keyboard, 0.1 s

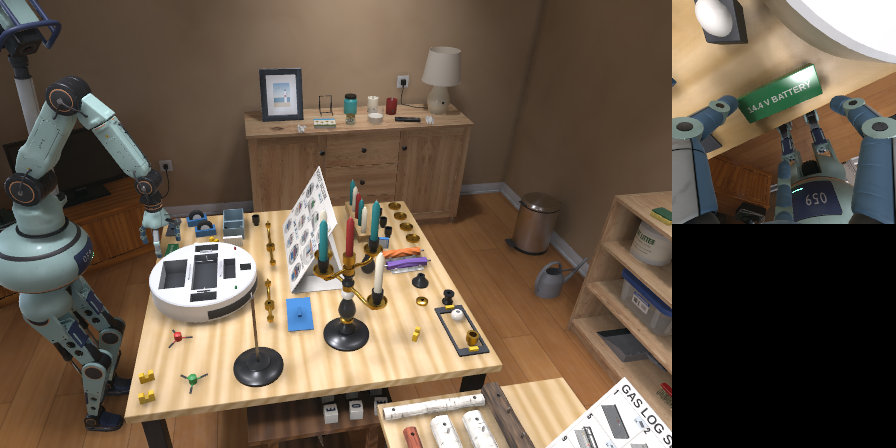R -618 1023 1468, -1 100 0, -75 -1 -66, 114, tips 0 -65 147, 56 33 147, -56 33 147. Base. Camera 1080, 1 53 85, 100 -2 0

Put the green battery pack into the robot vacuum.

> d6 f1 s1 e6 x1
